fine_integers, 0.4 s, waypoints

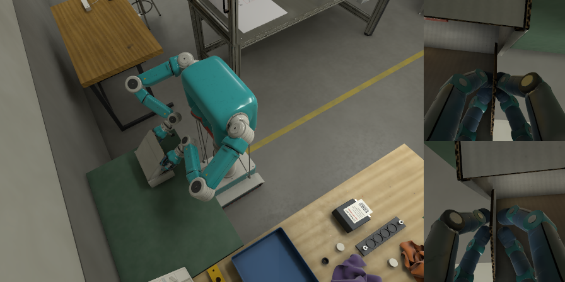R 428 -102 117, 85 -6 -52, 44 62 65, 14, tips 0 -14 124, 13 0 123, 0 14 123, -13 0 123. L 433 98 123, 86 -1 -51, -39 63 -67, 2, tips 0 7 122, 7 0 122, 0 -8 122, -7 0 123. Base. Camera 401 814 1396, -19 -48 -86, -86 50 -9
42796,-10234,11667,9751,19196,4714,1400,0,-1356,12381,1317,0,12307,0,1384,12259,-1252,0,12314,43334,9774,12253,-9198,19424,-5415,164,0,715,12240,697,0,12224,0,-790,12209,-686,0,12277,0,0,0

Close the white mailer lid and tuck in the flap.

42855,-10260,11668,9772,19229,4707,9824,0,-6062,12045,5567,0,12272,0,5708,12293,-5614,0,12258,43354,9699,12072,-9133,19545,-5323,0,0,-1785,10327,-2407,200,9422,-100,2412,9208,2716,200,8976,63,3,1
